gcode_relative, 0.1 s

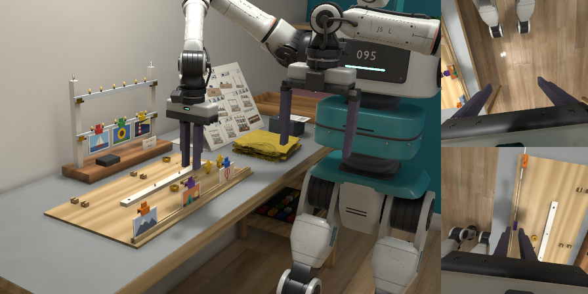R 399 -350 131, 0 0 -100, 2 -100 0, 23. L 441 -5 262, 0 0 -100, 0 100 0, 128. Base. Camera 1376 334 574, -81 -49 -31, -53 85 3

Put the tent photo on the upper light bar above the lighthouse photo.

T1 G91 G1 X-0.3 Y0.2 Z-0.5
